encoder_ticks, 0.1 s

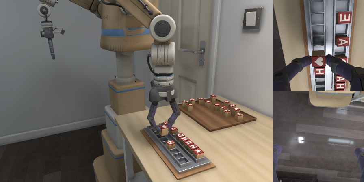R joints 121 9 -121 99 -59 26 89, 388 -129 251, 0 0 -100, 0 100 0, 126, tips 0 -74 146, 0 74 147. L joints 102 44 123 103 49 0 121, 112 610 76, 0 0 -100, -100 8 0, 19, tips 0 18 146, 0 -17 146. Torso joints 578. Base. Camera 411 1083 395, -38 -86 -33, -91 42 -5
3428,2146,666,3173,1372,2346,3059,126,0,-74,146,0,74,147,3204,2550,3446,3218,2603,2042,3426,19,0,18,146,0,-17,146,578,0,0,2048

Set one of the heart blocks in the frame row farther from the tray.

3428,2145,665,3172,1372,2347,3058,126,0,-74,146,0,74,147,3200,2552,3452,3217,2600,2040,3429,3,0,9,142,0,-3,141,578,0,0,2048
